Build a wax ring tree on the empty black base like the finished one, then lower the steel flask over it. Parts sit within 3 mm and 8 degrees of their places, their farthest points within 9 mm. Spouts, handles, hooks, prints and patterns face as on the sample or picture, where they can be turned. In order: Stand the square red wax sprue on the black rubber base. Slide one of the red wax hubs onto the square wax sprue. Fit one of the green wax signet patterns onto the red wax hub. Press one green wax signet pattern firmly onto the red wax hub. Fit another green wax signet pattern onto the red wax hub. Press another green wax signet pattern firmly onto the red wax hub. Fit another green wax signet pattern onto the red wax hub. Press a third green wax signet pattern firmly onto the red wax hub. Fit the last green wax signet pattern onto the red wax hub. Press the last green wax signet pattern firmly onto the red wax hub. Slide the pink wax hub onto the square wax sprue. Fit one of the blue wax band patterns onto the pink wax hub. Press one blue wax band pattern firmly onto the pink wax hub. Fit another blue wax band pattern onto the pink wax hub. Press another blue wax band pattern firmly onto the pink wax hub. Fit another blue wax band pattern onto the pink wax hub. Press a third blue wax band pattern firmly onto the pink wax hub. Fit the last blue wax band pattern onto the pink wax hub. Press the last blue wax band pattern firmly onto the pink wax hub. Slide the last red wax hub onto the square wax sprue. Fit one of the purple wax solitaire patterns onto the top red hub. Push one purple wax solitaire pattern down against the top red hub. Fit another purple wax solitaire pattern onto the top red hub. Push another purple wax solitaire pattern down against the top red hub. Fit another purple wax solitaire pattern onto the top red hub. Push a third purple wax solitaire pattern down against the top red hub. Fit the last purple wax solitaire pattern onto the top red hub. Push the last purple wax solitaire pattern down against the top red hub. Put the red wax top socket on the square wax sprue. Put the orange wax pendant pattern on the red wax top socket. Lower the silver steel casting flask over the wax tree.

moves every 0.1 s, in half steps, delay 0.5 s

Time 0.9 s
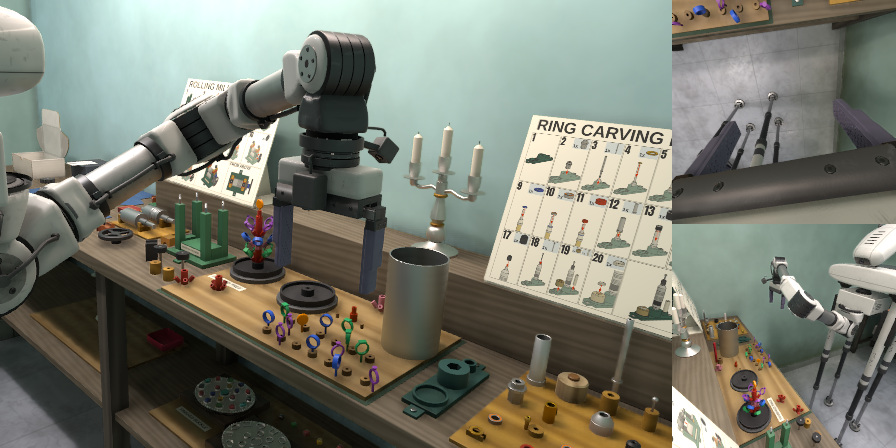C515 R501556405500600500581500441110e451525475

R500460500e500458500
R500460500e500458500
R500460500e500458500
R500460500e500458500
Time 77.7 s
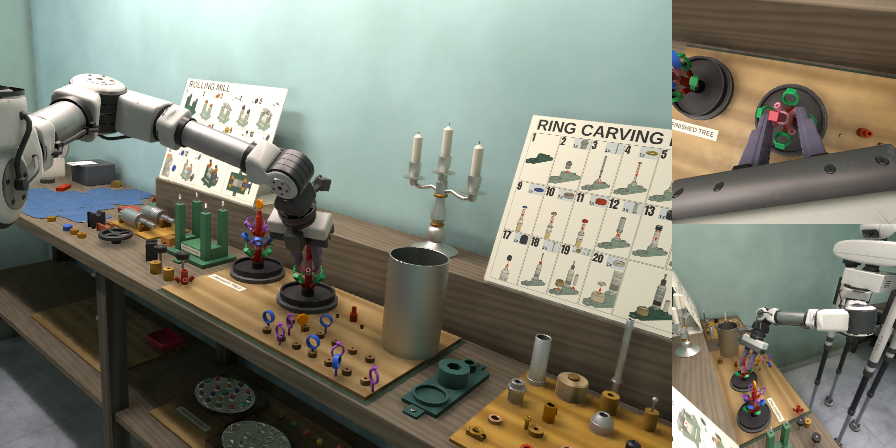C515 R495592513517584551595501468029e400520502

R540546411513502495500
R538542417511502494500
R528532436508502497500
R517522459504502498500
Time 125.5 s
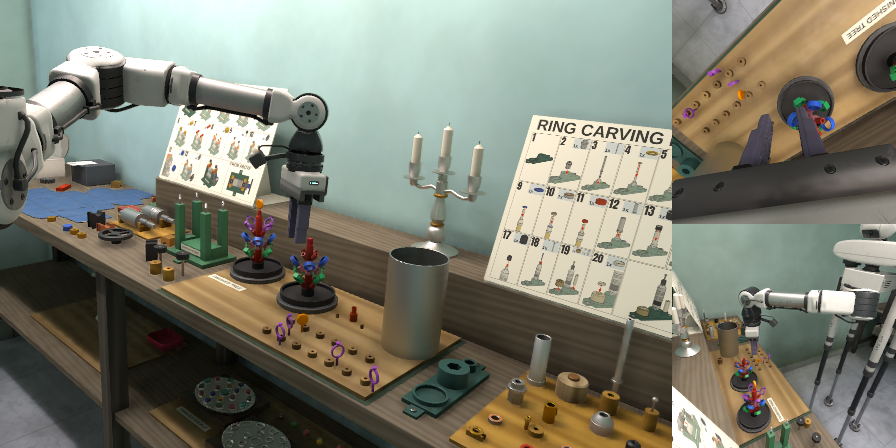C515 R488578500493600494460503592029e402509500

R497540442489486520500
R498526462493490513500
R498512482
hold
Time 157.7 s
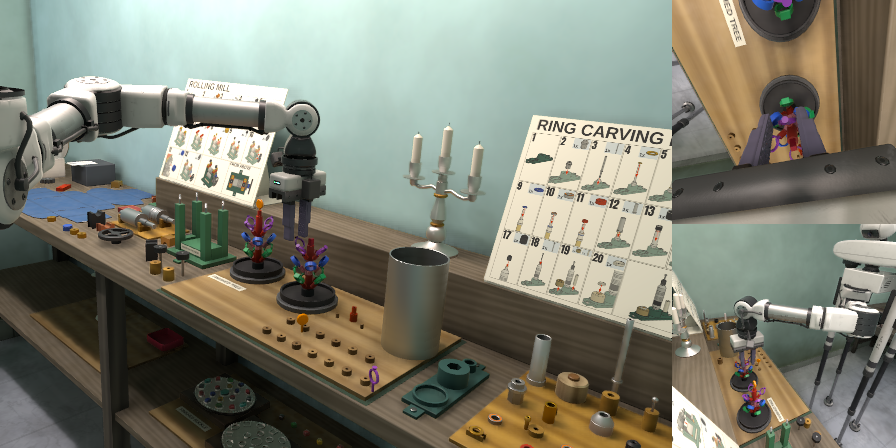C515 R487581520500600501567499574029e399521503

R509482479504514496500
R519480454507528490500
R528484436510542487500
R533490421512552487500
R536494416515556487500
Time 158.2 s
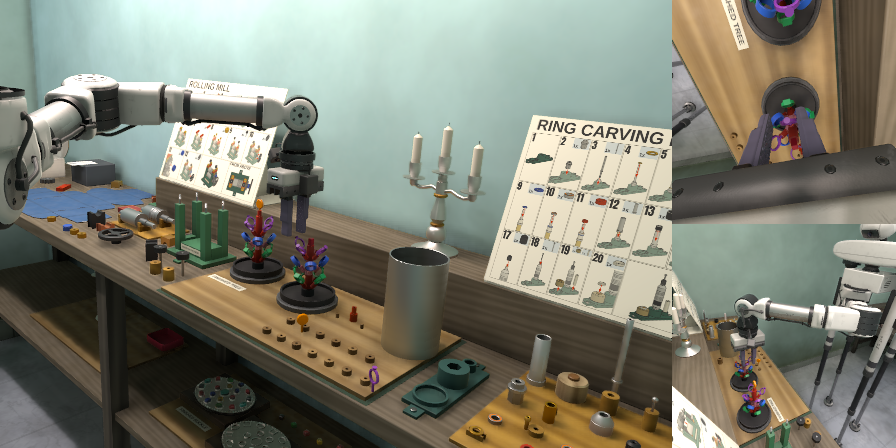C515 R487579520500600501567499574029e398520502

R537504411517558485500
R537516411518558487500
R537526411521556490500
R539532413522556491500
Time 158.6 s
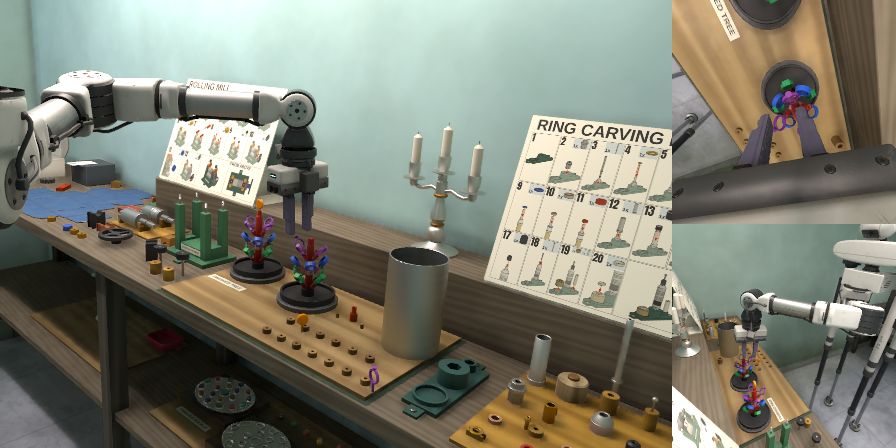C515 R490576512507600505580492560029e396518502

R539536413524554490500
R537536411525554491500
R536536413527554492500
R539536413530554492500
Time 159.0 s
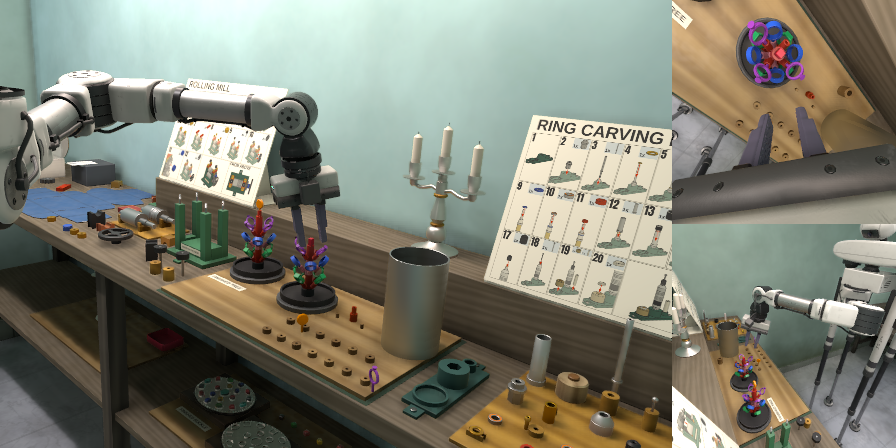C515 R498576494520597512595478521029e397519502

R539536413531552494500
R537534411534550494500
R537534411535550495500
R537534411537548496500
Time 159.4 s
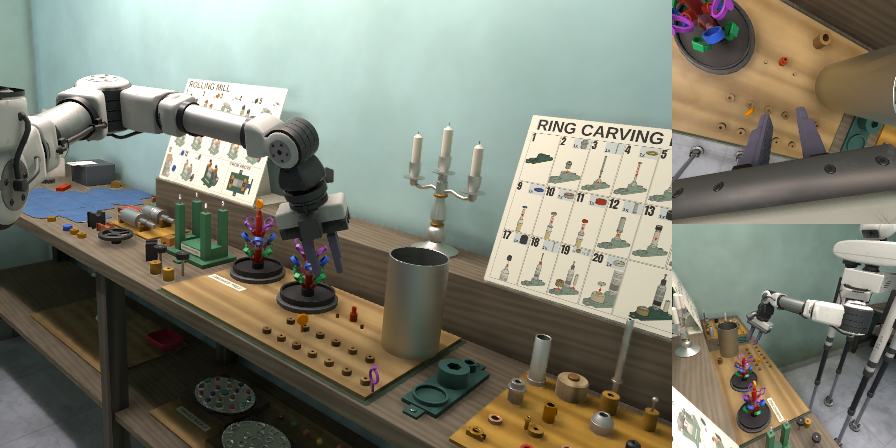C515 R506583475532593518594471479029e405520502

R533532419535542498500
R529528429531536499500
R521520449523528499500
R515512467514518500500
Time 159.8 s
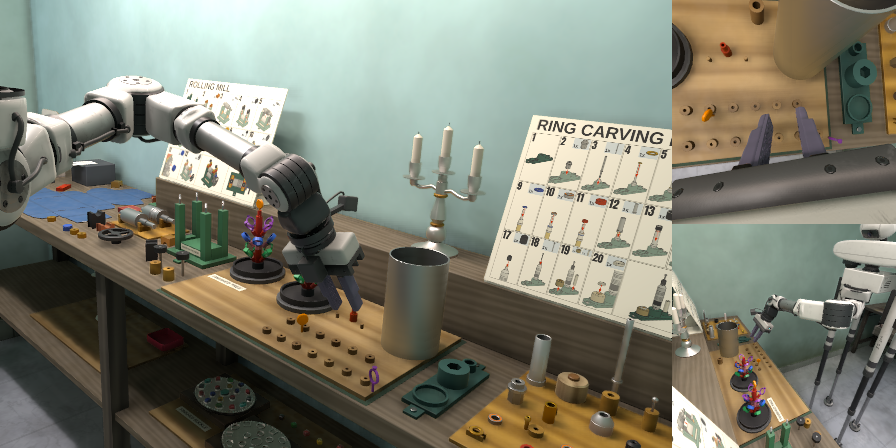C515 R513591457545586524577477440029e419519499

R507506484507508498500
hold
hold
hold
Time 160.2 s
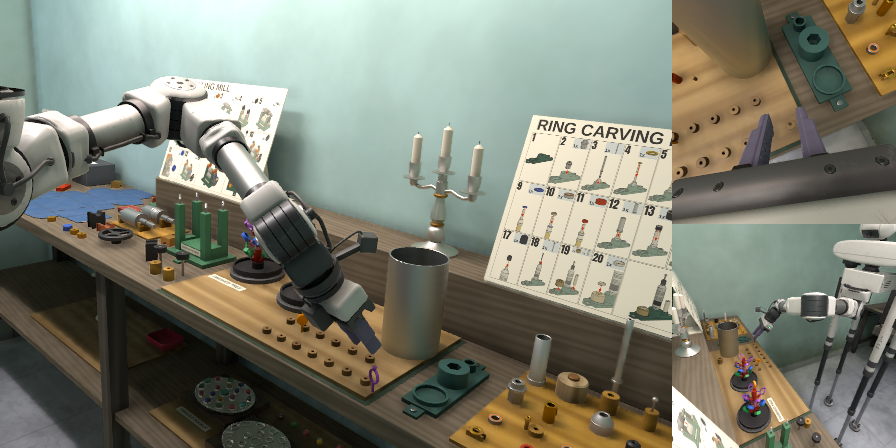C515 R520597440554579529554494416029e439519492

R503510500
R506522500501502501500
R506530500
R503530500
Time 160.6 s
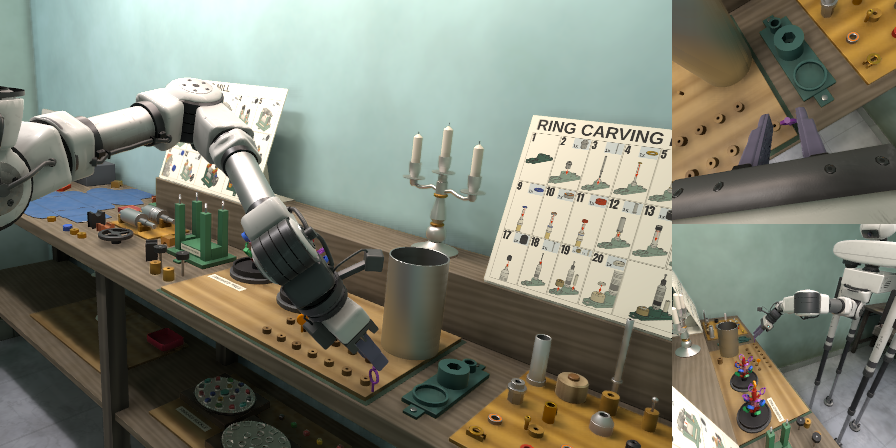C515 R522599435558576530546499411029e444519489

R500526500
R500520500
R500512500
hold
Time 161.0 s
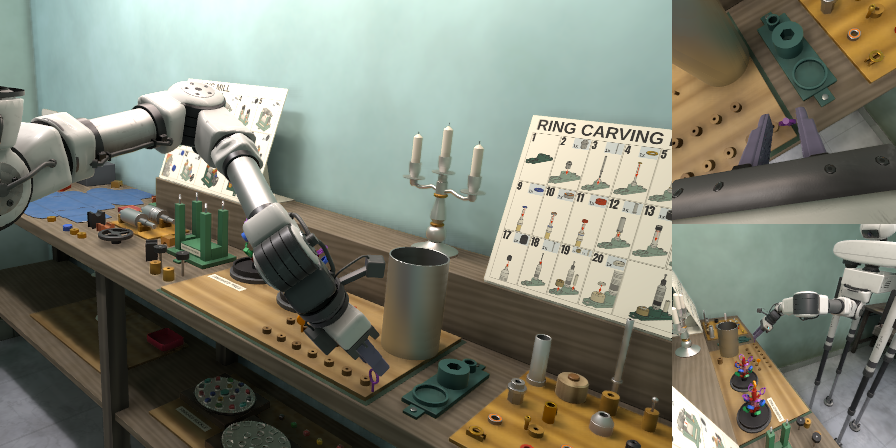C515 R523602435557576530546500411029e445520489

hold
R500500500500500500493
hold
hold
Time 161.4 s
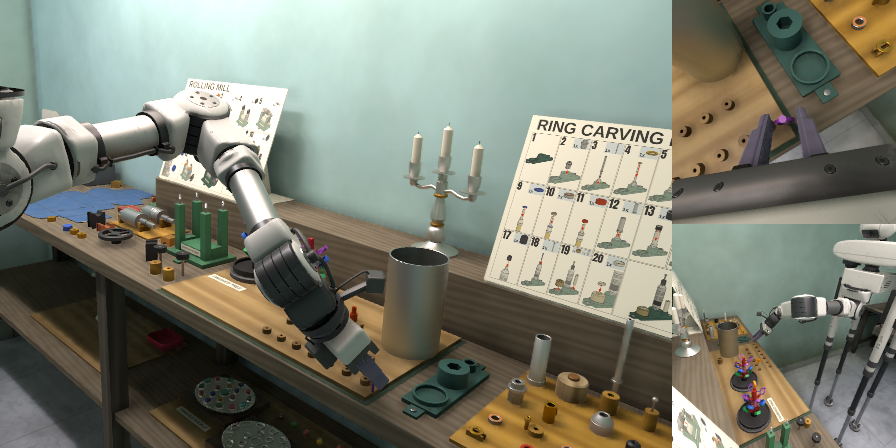C515 R523607435557576530546500411029e446524488

hold
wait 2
R499482501499500501500e489494509
R496464510497500503500e478480512
R491454536494496506500
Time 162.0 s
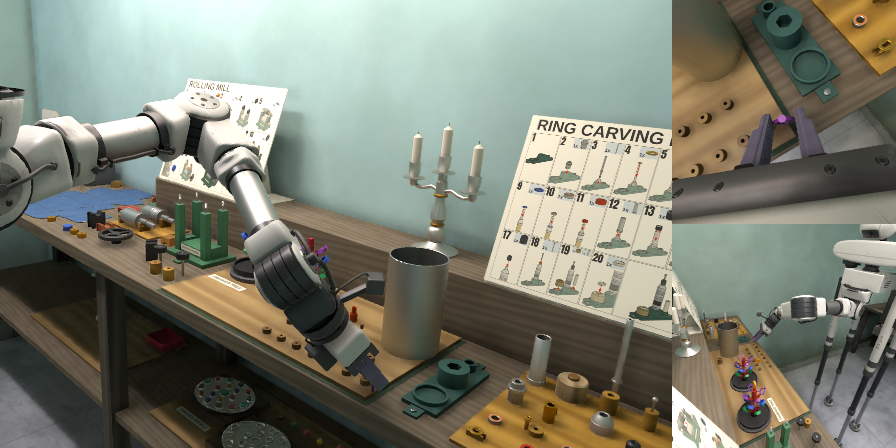C515 R523607435557576529546500411023e447524488

R486452564490494510500
R482450582486492514500
R478450592485490516500
R478448595483490517500
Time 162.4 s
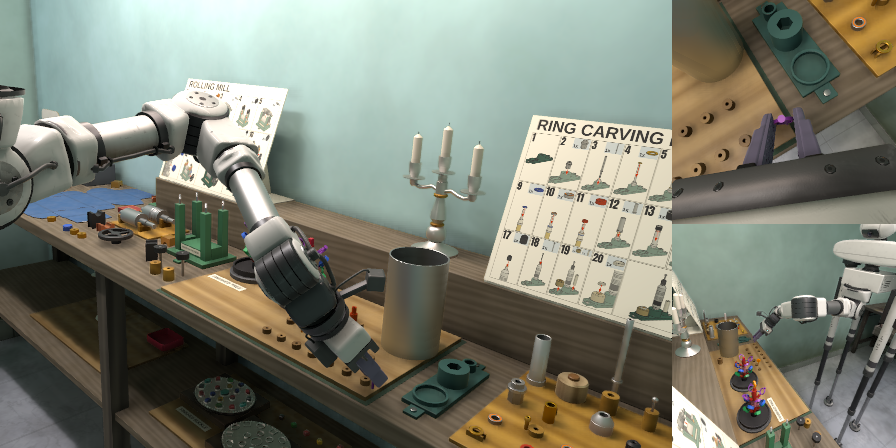C515 R523606435557577529546500411023e446524489

R478448595483490517500
R478450595486490517500e434482512
R477450594486488517500e442514517
R477450594485488519500e452522515
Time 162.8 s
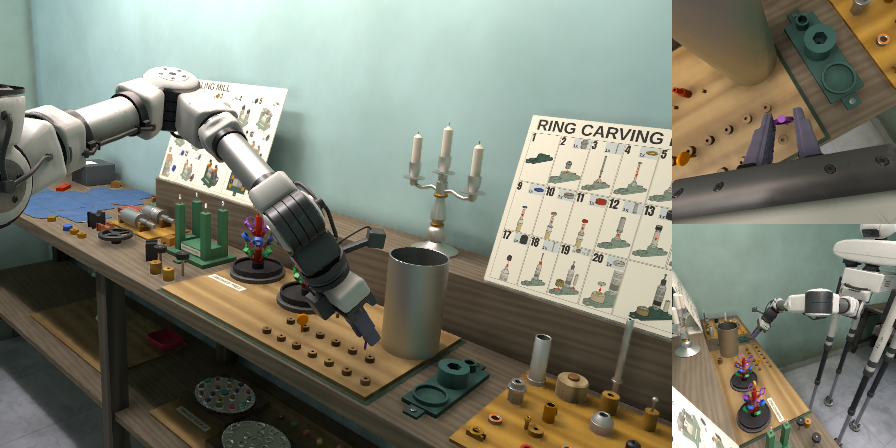C515 R520595449549583526550497413023e434515494

R478452595486488520500
R477454597488490519500
R477456597488490519500
R476470601489488520500
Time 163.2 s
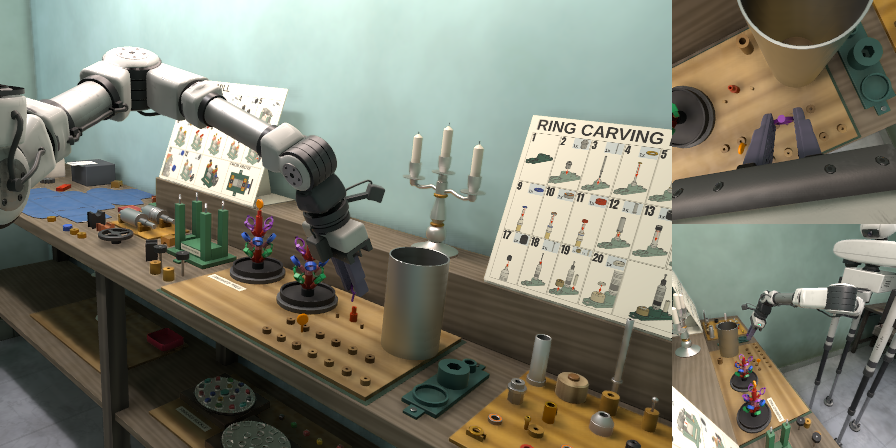C515 R515584469537591520556495418023e417508497

R477484602489486520500
R477510602489486520500
R477532597491488519500
R481542581492490517500
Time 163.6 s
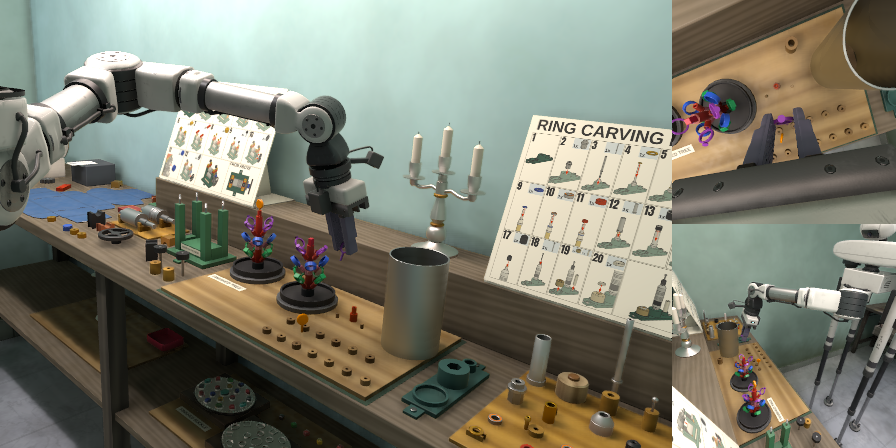C515 R511574489523597513564495423023e409510499

R483538561495492514500
R487530534497496509500
R486526512500498506500
hold
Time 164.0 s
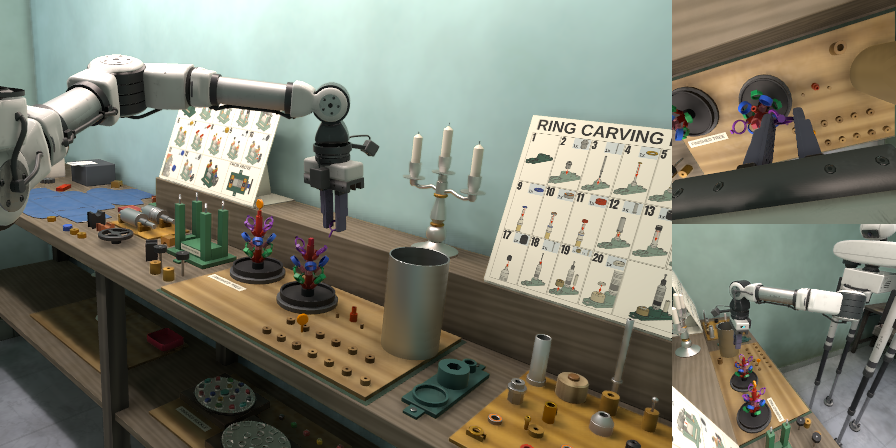C515 R506573510507600506571499430023e411512499

R499504499
R500500500
hold
hold
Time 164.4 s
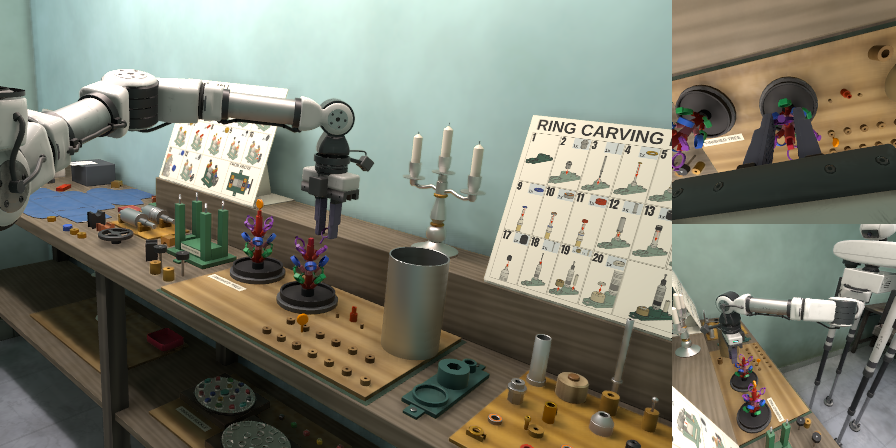C515 R502581521498600502574502433023e415517500

R499502499
R499504499
R497506497
R497506497
R496506496
R497506494
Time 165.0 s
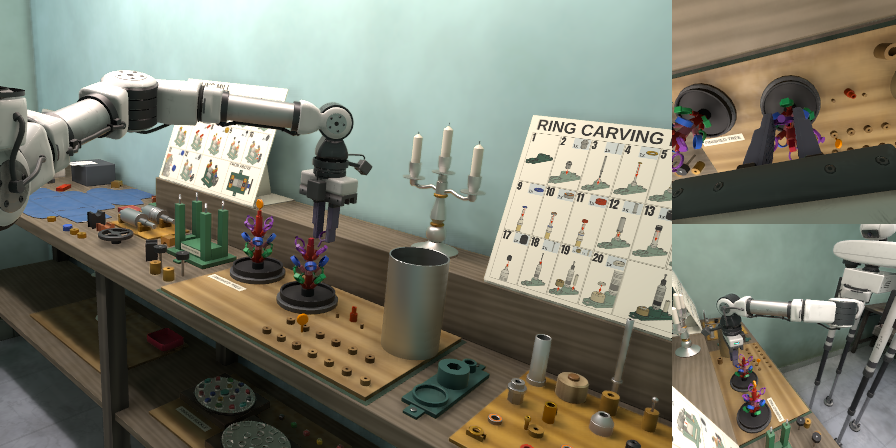C515 R502582521498600502574503433023e415518500

R497506494501498499500
R497504497
hold
R499502499
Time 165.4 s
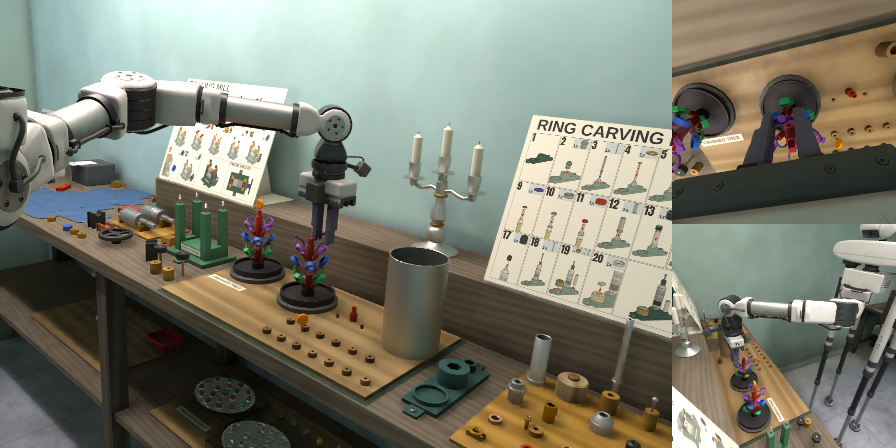C515 R501583520498600502574503433023e414518500

hold
hold
hold
R499500499505502491500
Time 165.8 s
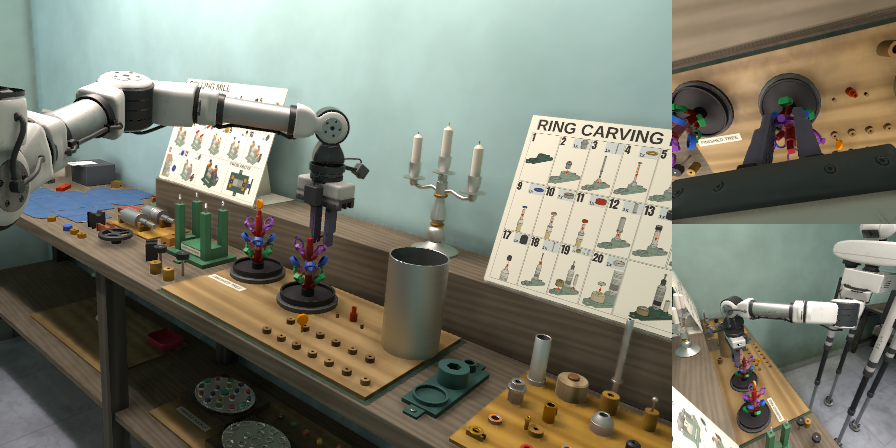C515 R500584520498600503575503434023e413518501

R499498499511502486500
hold
hold
hold
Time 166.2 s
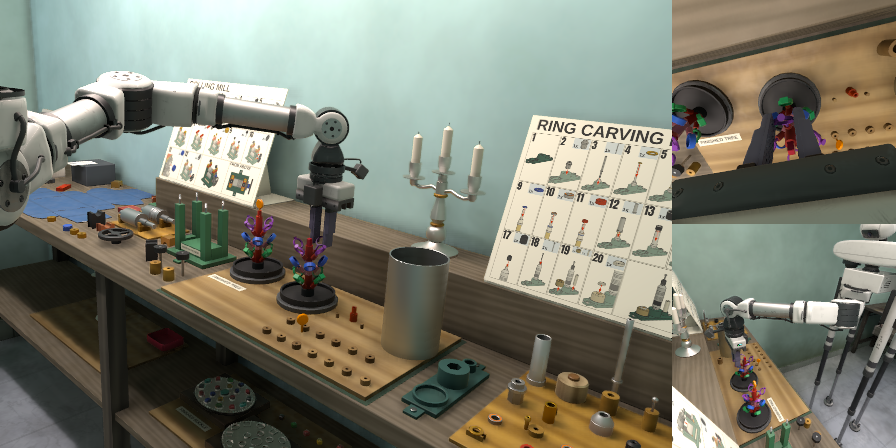C515 R500584519498600503575503434023e413518501

hold
hold
R500498500501500499506
R500500500
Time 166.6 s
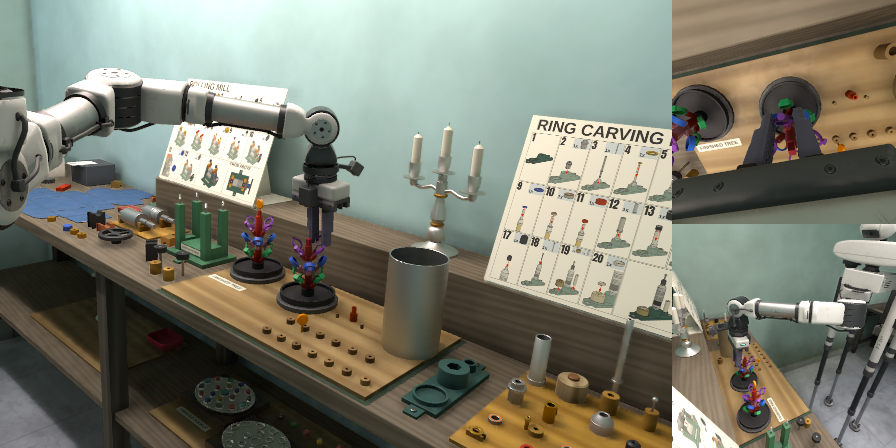C515 R500584519505600508574502433023e408517501

hold
hold
R501498501
R506486508497498503500
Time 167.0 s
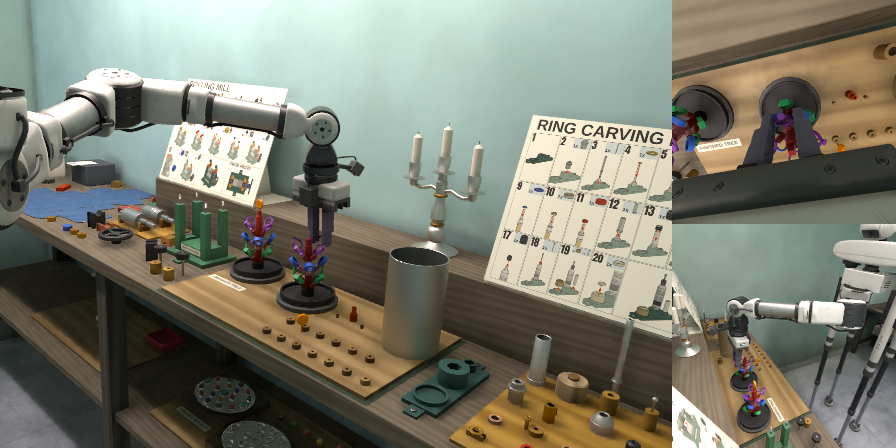C515 R500584519505600508574501433023e408517501

R510474515494496503500
R510470518494494503500
R503474523496494502500
R494488524
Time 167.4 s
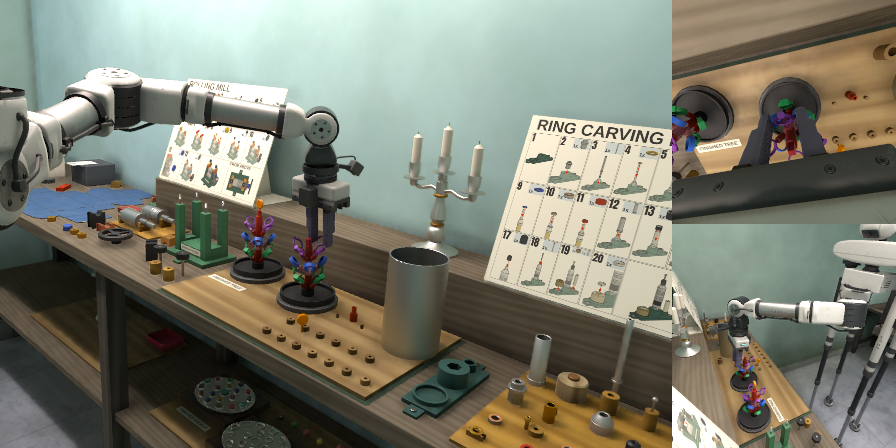C515 R500584519506599508574501433029e408517501

R482502524
R478508506504500496500
R478506488510500493500
R481504479511500491500
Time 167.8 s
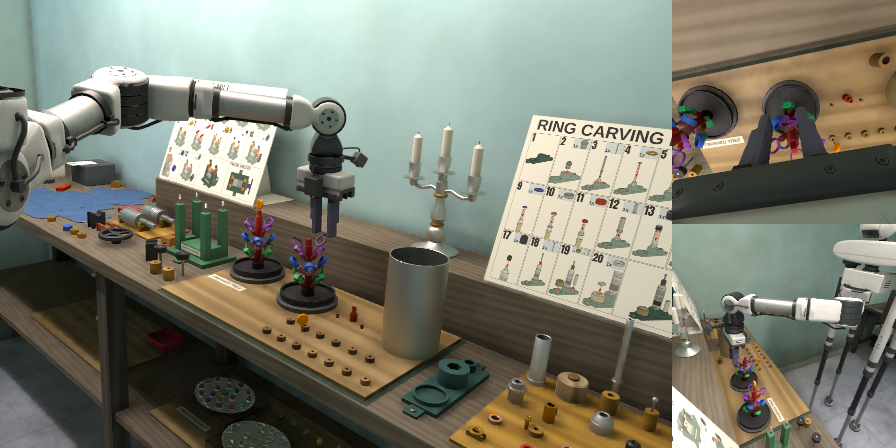C515 R502579522503600505577501436029e411516501

R487506482510500493500
R491508489
R497506497
R506504506493500504500
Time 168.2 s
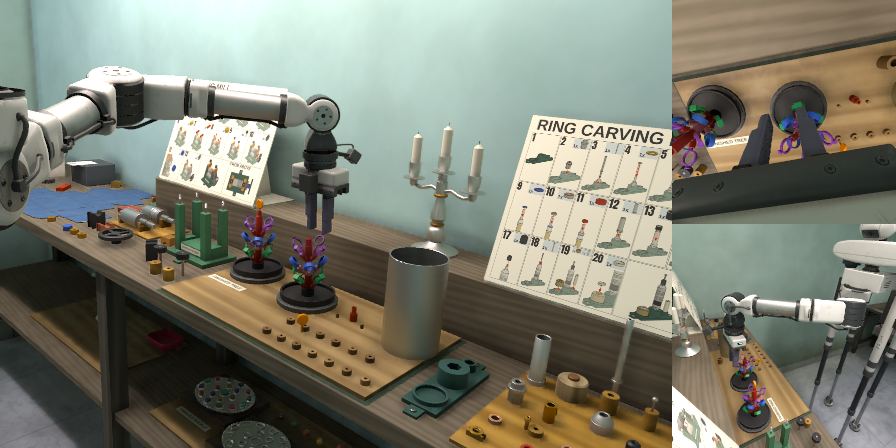C515 R498579525505600507577500436029e409516501

R512504511488500510500
R512500511489500509500
R506494508
R502494504
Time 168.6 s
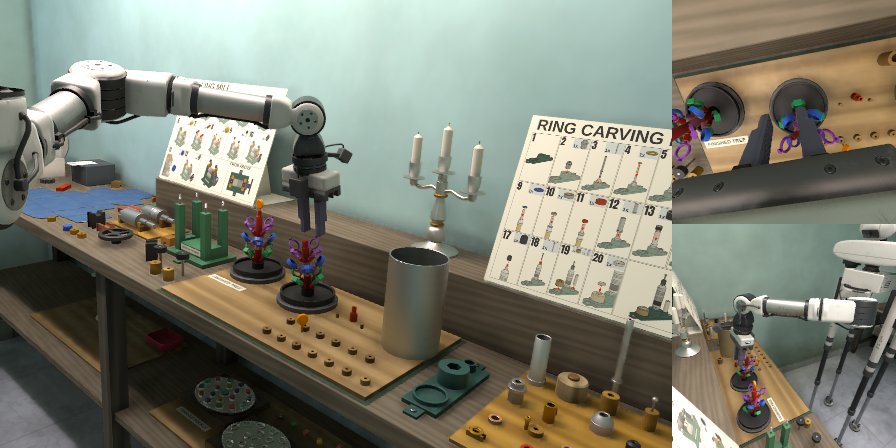C515 R496579522510599512577500436029e401514501

R501496501
hold
hold
R508492488
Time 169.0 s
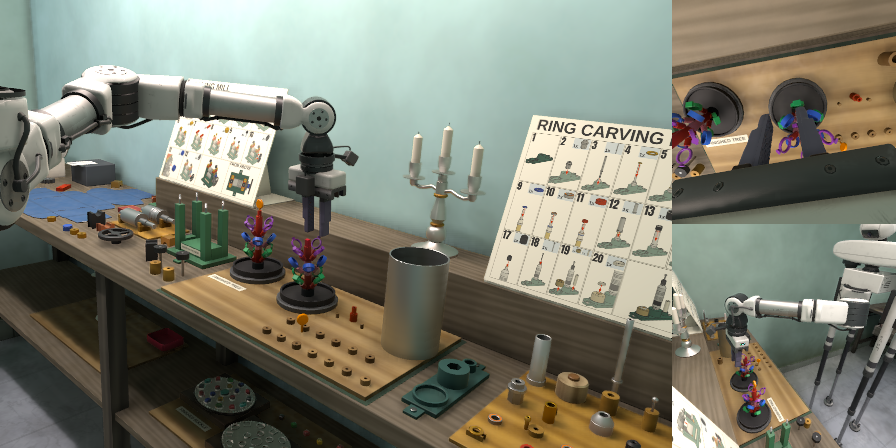C515 R498579524505600506577500436029e406516501

R518484473499500501490
R534484447497498503500
R548490427496496504500
R557504414496494504500
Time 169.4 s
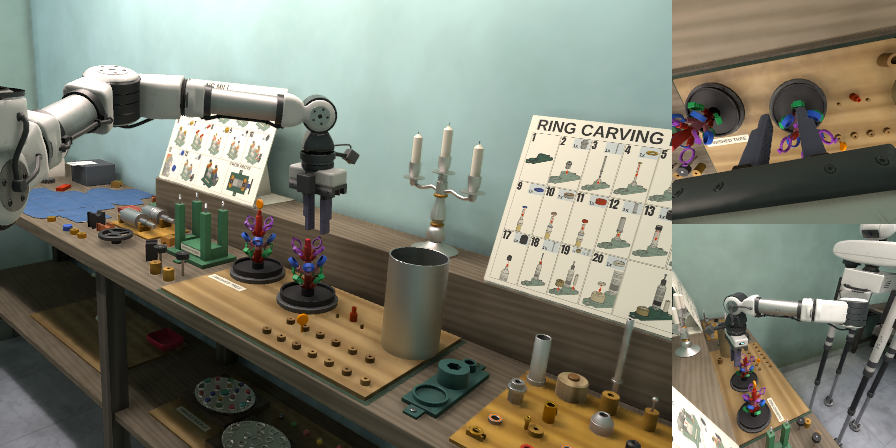C515 R498579525505600506577500436029e407516501

R557522414494494503500
R548552427494496503500
R537578444496496502500
R527594460
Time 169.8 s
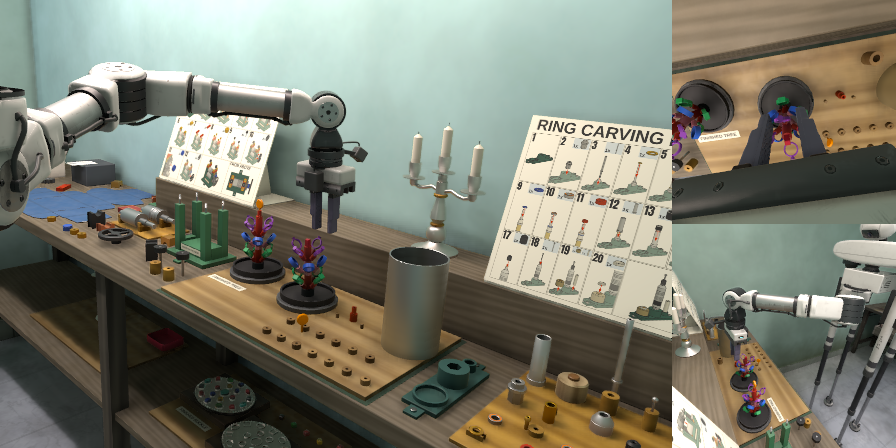C515 R503576517504600505578500437029e410514500

R519590471499498501500
R512568481
R508544488
R504522496
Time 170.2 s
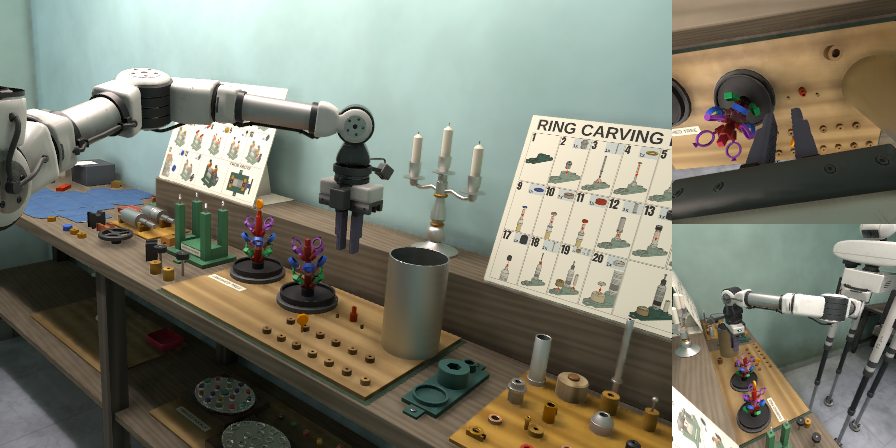C515 R514583501501600502580500440019e422516498

R501508499
hold
hold
R500508500
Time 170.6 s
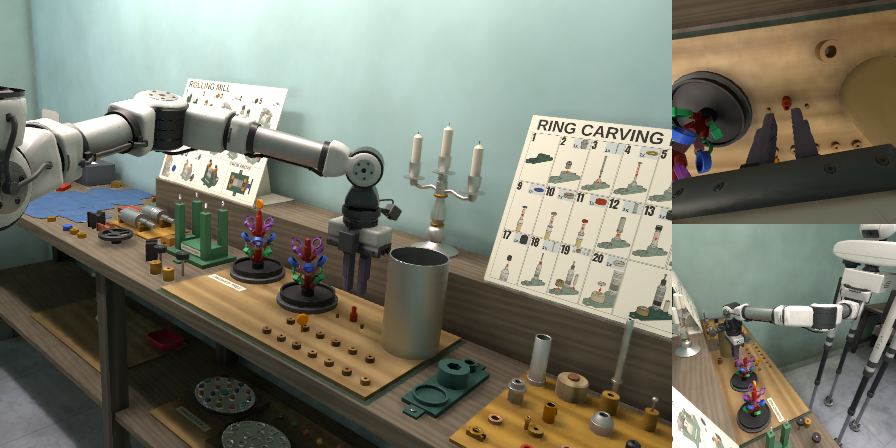C515 R517599495500600501581500441019e428525498

R500518500
R500526500
R500528500
R500526500
R500520500
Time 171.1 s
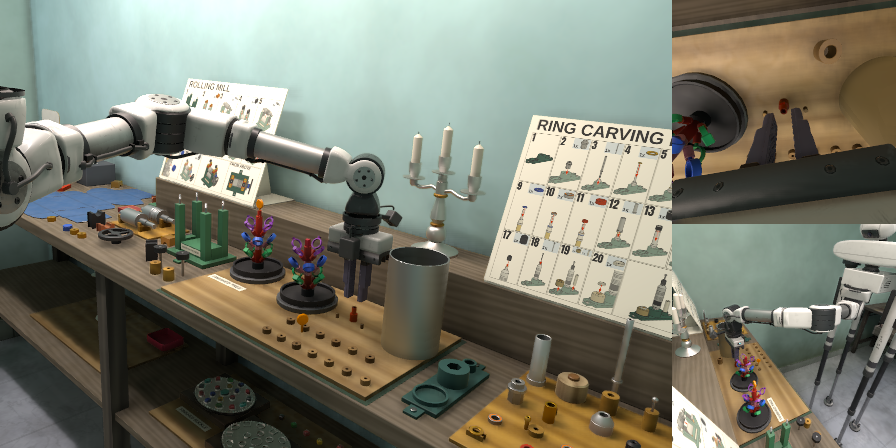C515 R518601495500600501581500441019e429526498

R500510500
hold
hold
R500500500500500500490
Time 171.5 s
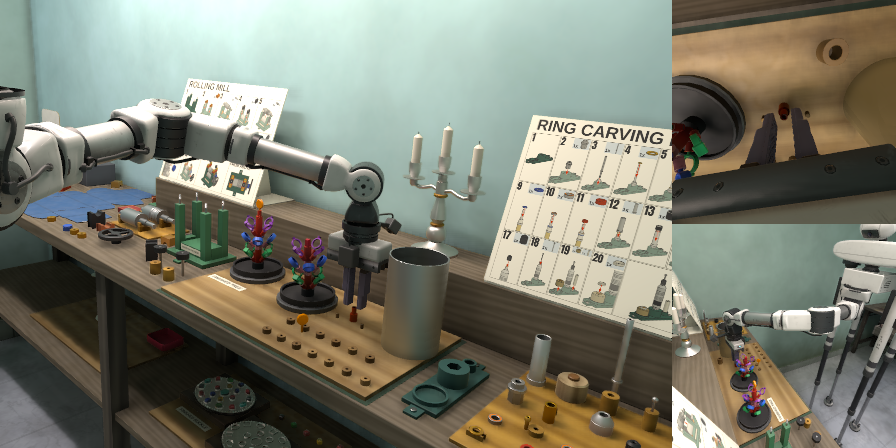C515 R518606495500600501581500441019e429529498

hold
hold
hold
hold
R500500500500500500497
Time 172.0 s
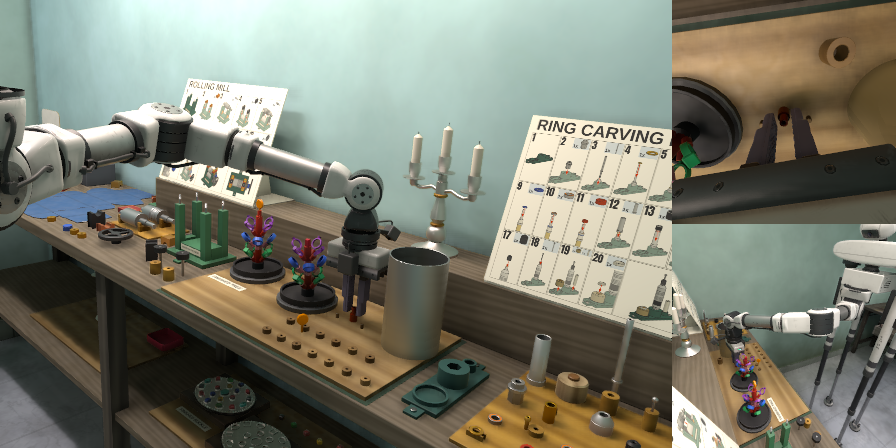C515 R518608494500600501581500441019e429530498

hold
hold
hold
hold
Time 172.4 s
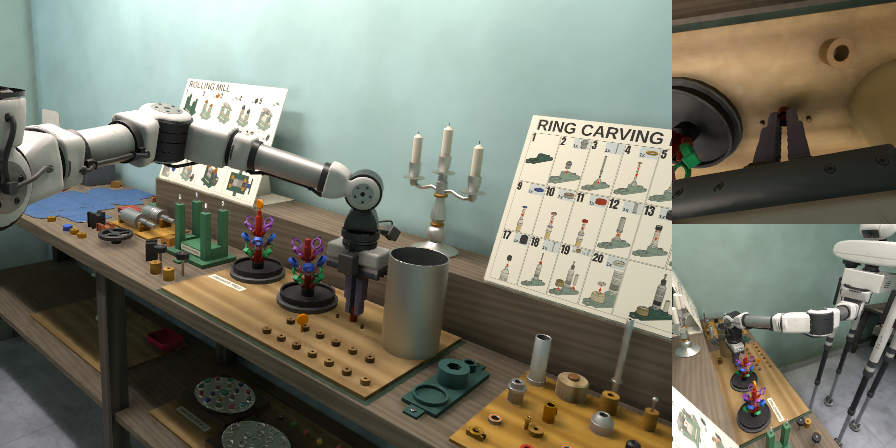C515 R518608495500600501581500441009e429530498

R500484500
R497466500497500500500
R486448498489500500500
R470442494479502502500
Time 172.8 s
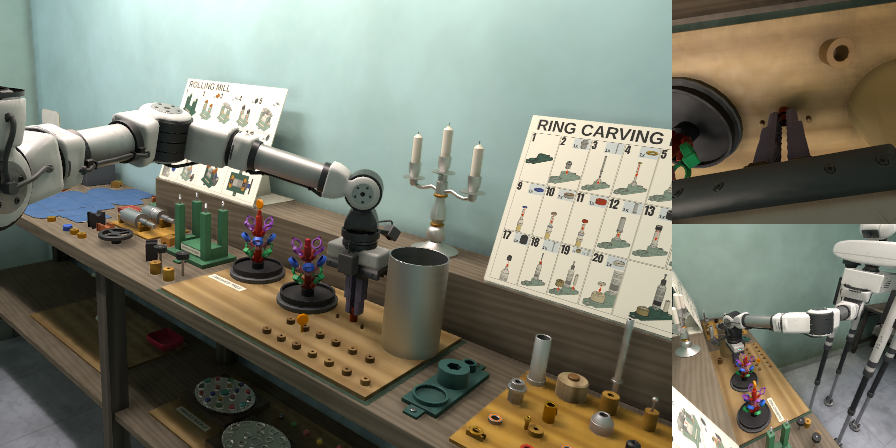C515 R518608495500600501581500441008e429530498

R449436490463502504500
R433434486449502504500
R425432486442502506500
R425430486441504504500
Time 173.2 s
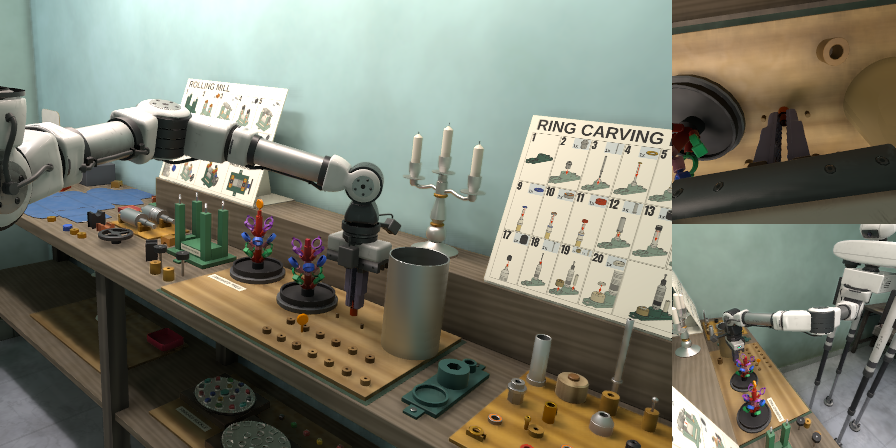C515 R517604494500600499581499441008e429529498

R425430483441504504500e451522511
R423430485441504504500e451524508
R422430486441504504500
R422430486441502504500
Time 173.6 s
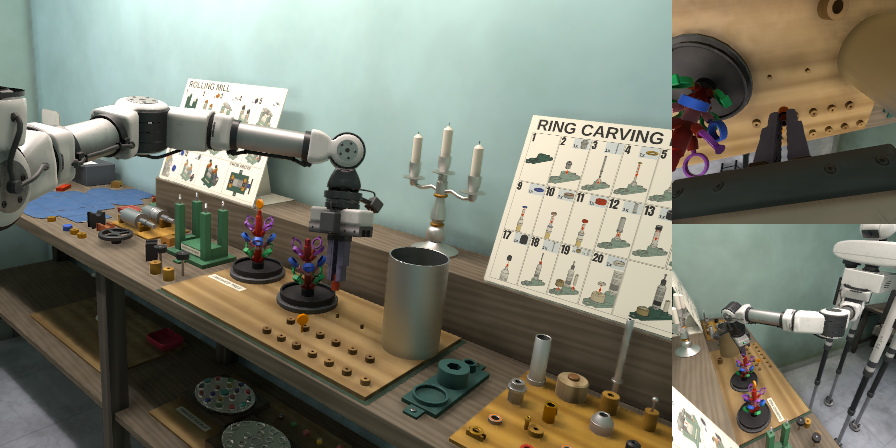C515 R506591492498596472580485442008e419528501

R429436488446502504500
R439444489452502504500
R456458491465502502500e475518501
R472474495476502502500
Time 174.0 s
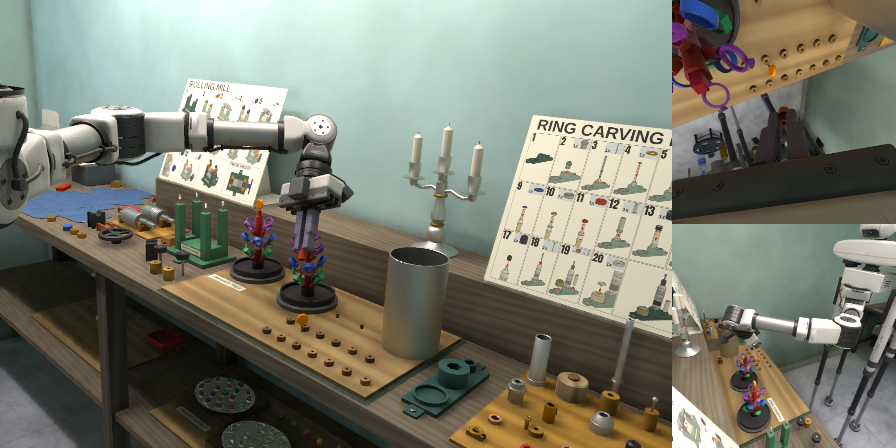C515 R490576489494577436579465451008e408532503

R486488498
R496496499
hold
hold
